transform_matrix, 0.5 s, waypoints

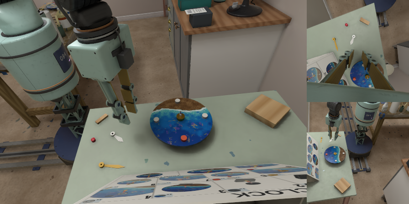R 522 -482 109, 4 -2 -100, 43 90 -1, 36. Camera 631 -840 493, -5 71 -70, 99 -3 -11
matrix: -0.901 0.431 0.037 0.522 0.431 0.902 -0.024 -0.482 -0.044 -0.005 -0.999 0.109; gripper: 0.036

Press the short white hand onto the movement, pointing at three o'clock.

matrix: -0.780 0.626 0.000 0.450 0.626 0.780 0.003 -0.484 0.001 0.002 -1.000 0.070; gripper: 0.030
